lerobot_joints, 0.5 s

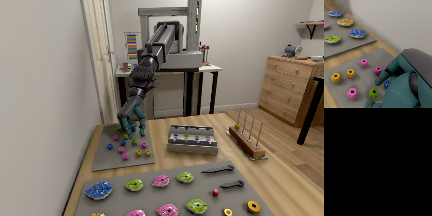R joints 11 73 88 -10 -31 52, 728 -125 45, 31 29 -91, 66 -75 -1, 12, tips 15 26 122, 15 70 123, 7 36 87, -8 31 78, -18 32 70. Torso joints 683. Camera 1247 -14 372, -92 -3 -40, -2 100 -2
{"j1.pos": 11.5, "j2.pos": 73.5, "j3.pos": 87.7, "j4.pos": -10.2, "j5.pos": -31.1, "j6.pos": 52.4, "grip.pos": 13, "thumb_x.pos": 14.6, "thumb_y.pos": 25.6, "thumb_z.pos": 121.6, "index_x.pos": 15.1, "index_y.pos": 69.7, "index_z.pos": 122.7, "middle_x.pos": 6.5, "middle_y.pos": 36.3, "middle_z.pos": 86.9, "ring_x.pos": -8.2, "ring_y.pos": 31.1, "ring_z.pos": 78.1, "little_x.pos": -18.2, "little_y.pos": 32.1, "little_z.pos": 70.3, "t1.pos": 683.0}

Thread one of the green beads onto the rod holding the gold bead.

{"j1.pos": 12.0, "j2.pos": 71.3, "j3.pos": 99.5, "j4.pos": -10.4, "j5.pos": -28.4, "j6.pos": 52.4, "grip.pos": 14, "thumb_x.pos": 14.7, "thumb_y.pos": 25.4, "thumb_z.pos": 121.6, "index_x.pos": 15.0, "index_y.pos": 69.8, "index_z.pos": 122.7, "middle_x.pos": 6.5, "middle_y.pos": 36.4, "middle_z.pos": 87.1, "ring_x.pos": -8.2, "ring_y.pos": 31.0, "ring_z.pos": 77.8, "little_x.pos": -17.9, "little_y.pos": 31.9, "little_z.pos": 70.3, "t1.pos": 683.0}
